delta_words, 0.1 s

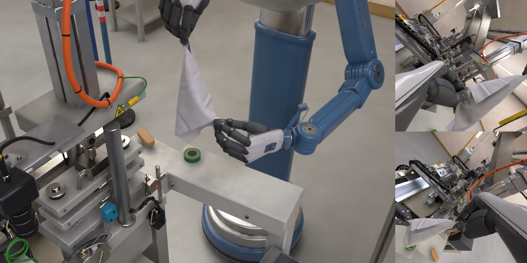R -39 580 1154, -20 98 9, -52 -3 -86, 0, tips 23 68 174, 31 82 180, 6 66 176, -18 70 173, -39 73 155. L 67 852 1089, -87 -14 48, 49 -1 87, 0, tips 21 -60 177, 29 -76 180, 5 -71 178, -18 -70 173, -39 -73 155. Camera 1087, 0 63 78, 100 1 0

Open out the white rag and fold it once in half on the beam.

R right 0t502524489i498476491m500496497l501500500 L left 1 up 1 away 1 tipaway 0t504464484i498524490m501509495r500500500l500500500
